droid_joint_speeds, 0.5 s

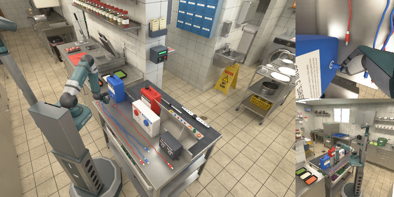R joints -4 56 129 -45 162, 548 32 62, 94 25 -24, -17 -26 -95, 0, tips 15 38 125, 16 55 126, 6 44 69. Torso joints 812. Base. Camera -549 -802 1138, 72 26 -64, 34 -94 1

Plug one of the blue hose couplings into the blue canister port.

[0.05, -0.01, -0.10, 0.15, -0.07, 1.00, -0.004, -0.024, 0.014, -0.004, 0.023, 0.015, 0.000, 0.000, -0.007, 0.000, -0.001, 0.000, 0.002]
